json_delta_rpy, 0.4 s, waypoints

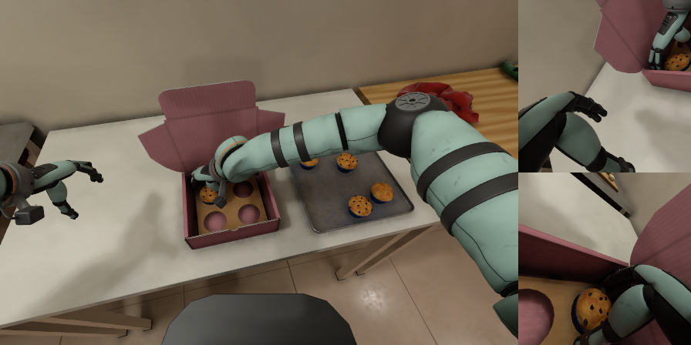R 425 131 45, 0 0 -100, 49 87 -1, 72, tips 13 -3 105, 21 81 106, 5 82 105. L 337 345 175, 0 0 -100, -99 13 0, 70, tips 13 2 104, 18 -80 105, 4 -81 105. Base. Head 0 50. Camera 104 2 572, 59 0 -81, 0 -100 0

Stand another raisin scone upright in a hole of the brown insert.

{"right": {"position": {"x": -2.9, "y": -31.8, "z": 63.9}, "thumb": {"thumb_x": 0.2, "thumb_y": 0.0, "thumb_z": 0.0}, "index": {"index_x": 0.0, "index_y": -0.1, "index_z": 0.0}, "middle": {"middle_x": -0.1, "middle_y": 0.2, "middle_z": 0.0}}, "left": {"position": {"x": -0.2, "y": -0.1, "z": 0.1}, "thumb": {"thumb_x": 0.0, "thumb_y": 0.1, "thumb_z": 0.0}, "index": {"index_x": 0.1, "index_y": 0.0, "index_z": 0.0}, "middle": {"middle_x": 0.0, "middle_y": -0.2, "middle_z": 0.0}}}
